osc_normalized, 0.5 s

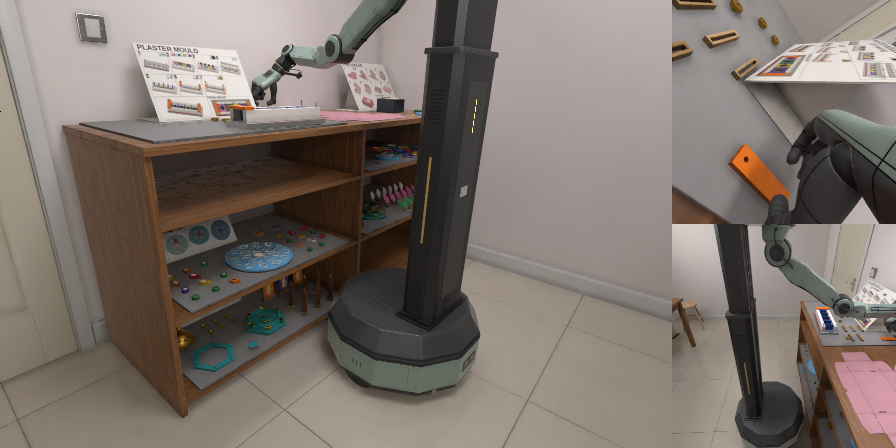R 818 23 927, 35 -2 -94, 6 100 0, 27, tips 22 24 129, 22 88 130, 8 53 89, -13 48 79. Base. Camera -679 1173 1045, 62 -70 -35, -74 -67 2

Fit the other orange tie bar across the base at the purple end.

[-0.011, 0.015, -0.135, 0.000, 0.000, 0.014, 0.53, 0.000, 0.000, 0.000, 0.000, 0.000, 0.000, 0.000, 0.000, 0.000, 0.000, 0.000, 0.000, 0.000, 0.000, 0.000]
